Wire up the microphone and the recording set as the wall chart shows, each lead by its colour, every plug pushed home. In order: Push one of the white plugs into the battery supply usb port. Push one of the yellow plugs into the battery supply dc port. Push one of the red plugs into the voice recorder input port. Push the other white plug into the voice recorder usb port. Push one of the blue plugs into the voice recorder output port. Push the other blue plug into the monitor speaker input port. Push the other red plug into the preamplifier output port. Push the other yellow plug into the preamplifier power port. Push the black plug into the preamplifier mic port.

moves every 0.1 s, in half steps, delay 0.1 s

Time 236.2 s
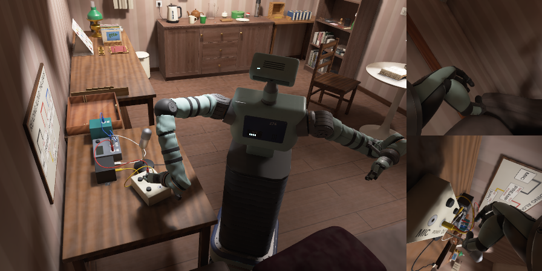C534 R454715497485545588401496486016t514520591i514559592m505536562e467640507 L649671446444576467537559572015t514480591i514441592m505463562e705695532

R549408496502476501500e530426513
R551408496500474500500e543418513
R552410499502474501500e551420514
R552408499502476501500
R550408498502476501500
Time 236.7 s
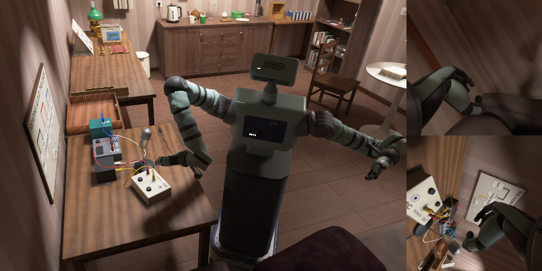C534 R469687495462545581408495460016t514520591i514559592m505536562e479615513 L649672446444576467537559572015t514480591i514441592m505463562e705696532

R549410500502476501500e554430531
R545418500502478501500
R533438501502484501500
R520462501501490498500
R507482499
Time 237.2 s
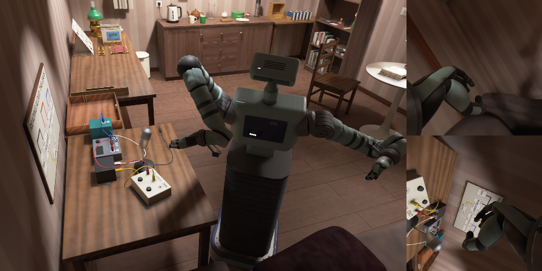C534 R479669494448544573417495445016t514520591i514559592m505536562e488601521 L649672447444576467537559572015t514480591i514441592m505463562e705695532

R499494502
hold
hold
hold
hold
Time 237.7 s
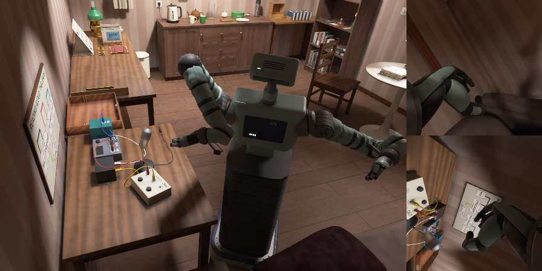C534 R479668494448544573417496444016t514520591i514559592m505536562e489600522 L649672446444576467537559572015t514480591i514441592m505463562e705695532

hold
R496500503
R496498503500498500500
hold
R498498504
hold
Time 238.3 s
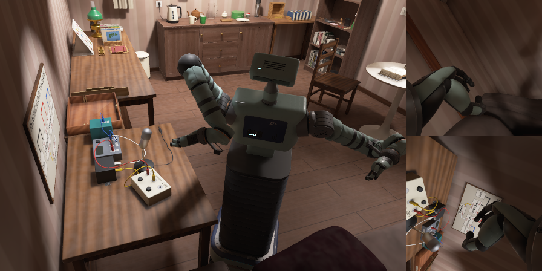C534 R479668494447544573418496443016t514520591i514559592m505536562e489600522 L649672447444576467537559572015t514480591i514441592m505463562e705695532

B499498498
B495493491
B490486482
B485478473
B480470464
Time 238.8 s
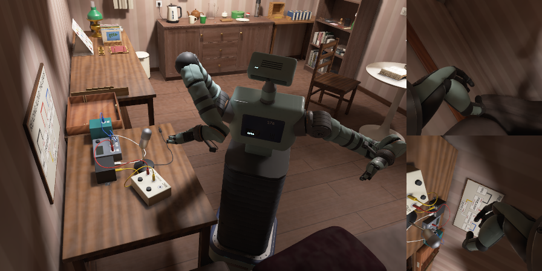C534 R473668501450544575416496447016t514520591i514559592m505536562e485600528 L642672447442576469540559570015t514480591i514441592m505463562e702695531

B476464456
B472459448
B467454442
B464450438
B463448434
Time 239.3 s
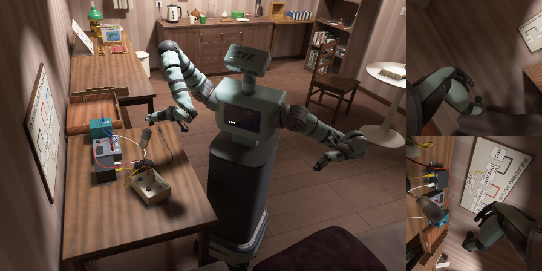C534 R446669545466544583407496464016t514520591i514559592m505536562e465600566 L601672460438576481553559561015t514480591i514441592m505463562e679695530

B461447432
B460446431
B461446432
B462447434
B464449436
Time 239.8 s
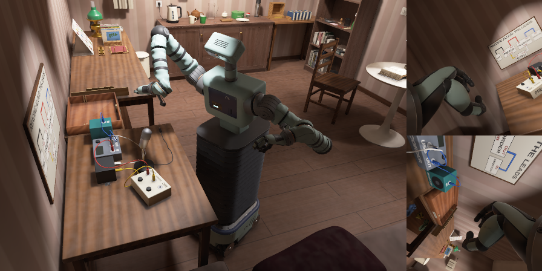C534 R425669612489544589401496489016t514520591i514559592m505536562e449600626 L552671489435576498567559545015t514480591i514441592m505463562e646696536

B467453441
B470458447
B474463454
B478469461
B483476470
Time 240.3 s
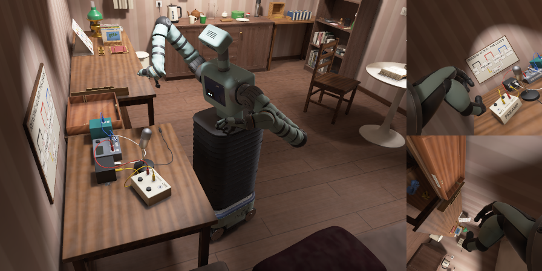C534 R421669667507545589401496510016t514520591i514559592m505536562e447600678 L520671520436576511575559530015t514480591i514441592m505463562e620695547

B489483479
B494490489
hold
hold
hold
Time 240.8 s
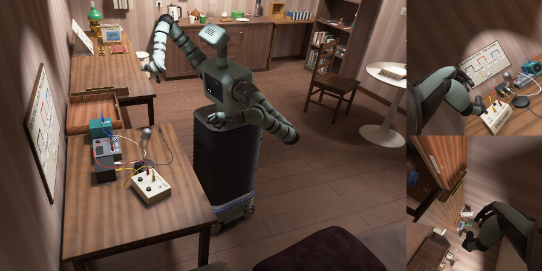C534 R422669681512544589401496516016t514520591i514559592m505536562e449600694 L513671529436576515576559526015t514480591i514441592m505463562e612695552

hold
hold
hold
hold
hold
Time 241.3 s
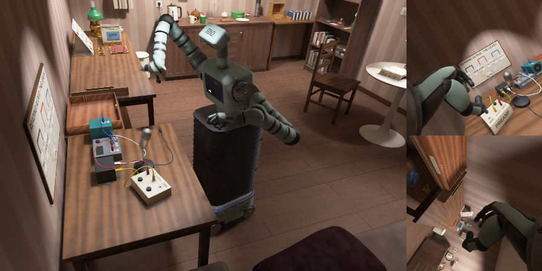C534 R423668681512544589401496515016t514520591i514559592m505536562e449600694 L513671529436576515576559526015t514480591i514441592m505463562e613695552

hold
L499502502503500499500
L494516499507498499500e491512500
L485536495515494496500e482528500
L473560491523492494500e473540500
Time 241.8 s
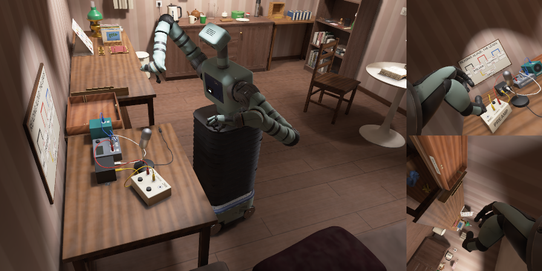C534 R423668681512544589401496515016t514520591i514559592m505536562e449600694 L512676528437575518576556532015t514480591i514441592m505463562e611699552

L459582493531490491500e462552501
L442600504537490489500e449560504
L424614522541494485500e436566506
L405622546543496481500e420570507
L388622576540500478500e408570510
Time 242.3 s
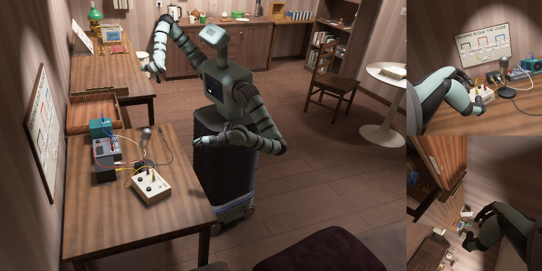C534 R423668680512544589401496515016t514520591i514559592m505536562e449600694 L496702530443572539579534551015t514480591i514441592m505463562e600712553

L376614610537504476500e395566512
L372600639532508476500e388556518
L375582665522512478500
L385562682513516479500
L402542690504518482500e380524529
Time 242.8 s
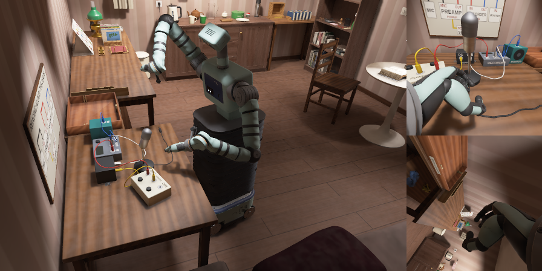C534 R422668680512544589401496515016t514520591i514559592m505536562e449600694 L462731567463567564586500550015t514480591i514441592m505463562e571729558

L423526690498518486500e390510528
L446514674494516490500e401502529
L465504655491514496500e414498529
L478500628491512500500e431496526
L488496599492510503500e446492522
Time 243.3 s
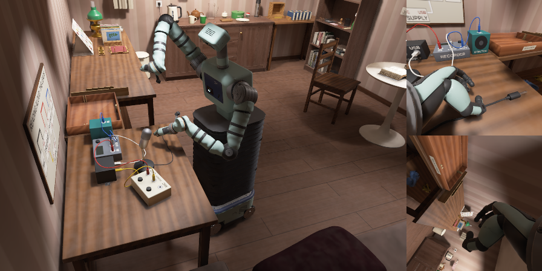C534 R422669681512544589401496515016t514520591i514559592m505536562e449600694 L445738617480573565593493536015t514480591i514441592m505463562e539732568

L496496570494508504500e463492515
L502496537e479496507
L501496512498502499500e490498502
hold
hold
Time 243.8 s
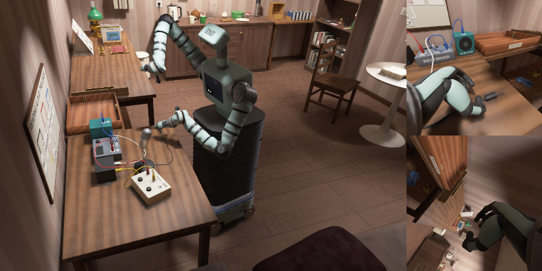C534 R422668681512544589401496515016t514520591i514559592m505536562e449600694 L444738627482576563594495533015t514480591i514441592m505463562e533731570

hold
L500506509t500501500i500498500
L496516521
L491526531499502502500i500499500
L490534538t500501500
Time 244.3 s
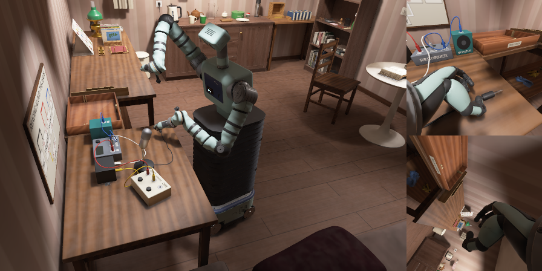C534 R422669681512544589401496515016t514520591i514559592m505536562e449600694 L443741630482576563595495532017t514481591i514440592m505463562e533732572

L493534532
L496532521t500497500i500503500e492498503
L499524511t500495500i500505500
L500514504500502500500
L501506503i501505500
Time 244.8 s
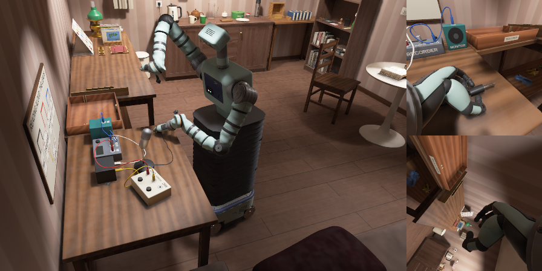C534 R422669681512544589401496515016t514520591i514559592m505536562e449600694 L441749636483576563595496531013t514478591i514443592m505463561e532733576

Li501505500
Lt501498500i501505500
Lt500498500i500505500
Lt501497500i500501500
Lt500497500
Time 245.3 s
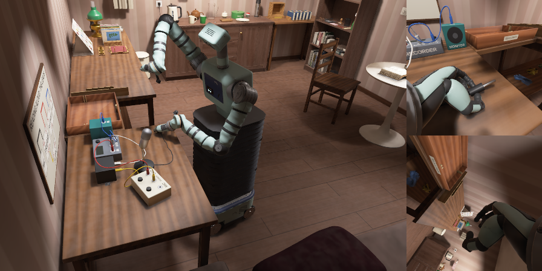C534 R422669681512544589401496515016t514520591i514559592m505536562e449600694 L441750636483576563595496531006t515475591i515449592m505463560e532732575

Lt500500499i500501499
Lt500494497i501509496m500500501
Lt501487493i503516491m501500499
Lt502481489i504520487m501500498
L502498501i504518488m500500498
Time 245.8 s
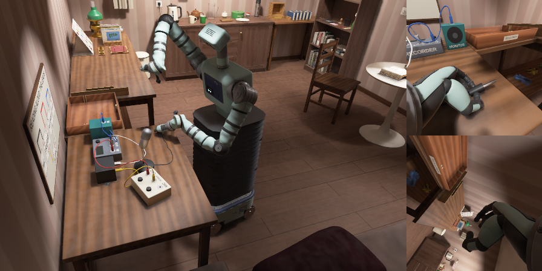C534 R422669681512544589401496515016t514520591i514559592m505536562e449600694 L441750636483576563595496531003t514473590i515451591m505463559e532732575

L503488499t503480489i504518488m500500498
L503476499500498500500t503482490i504517489m500500497
L503454495t502486493i503513492
L506436487t502491496i502510495m500500498
L513428470t501492496i502509496m500500498
